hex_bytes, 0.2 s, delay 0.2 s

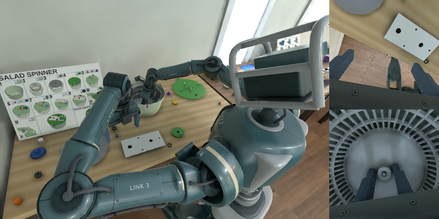R -65 667 769, -20 98 7, 34 0 94, 33. L -113 494 404, 0 100 -1, 76 1 65, 110. Base. Camera 695, 6 68 73, 100 -9 0

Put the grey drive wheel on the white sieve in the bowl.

827800746800800800B3287B7A286280083379558B800800800
